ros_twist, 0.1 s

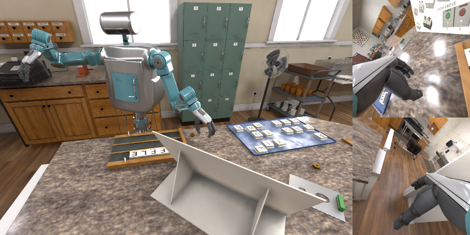R 421 -342 314, 0 0 -100, 100 0 0, 96, tips 15 -12 123, 21 106 124, 4 106 125. L 264 575 60, -5 10 -99, -31 -95 -8, 49, tips 15 -15 125, 21 -79 125, 4 -79 125. Base. Camera 979 694 542, -82 -32 -48, -36 93 -1

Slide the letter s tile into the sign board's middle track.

right_twist: {linear: {x: 0.000, y: 0.000, z: 0.000}, angular: {x: 0.00, y: 0.00, z: 0.00}}
right_gripper: {position: 0.096}
right_thumb: {thumb_x: 0.000, thumb_y: 0.000, thumb_z: 0.000}
right_index: {index_x: 0.000, index_y: 0.000, index_z: 0.000}
right_middle: {middle_x: 0.000, middle_y: 0.000, middle_z: 0.000}
left_twist: {linear: {x: -0.175, y: 0.202, z: -0.009}, angular: {x: -0.08, y: -0.03, z: -0.61}}
left_gripper: {position: 0.049}
left_thumb: {thumb_x: 0.000, thumb_y: 0.000, thumb_z: 0.000}
left_index: {index_x: 0.000, index_y: 0.000, index_z: 0.000}
left_middle: {middle_x: 0.000, middle_y: 0.000, middle_z: 0.000}
cmd_vel: {linear: {x: 0.000, y: 0.000}, angular: {z: 0.00}}
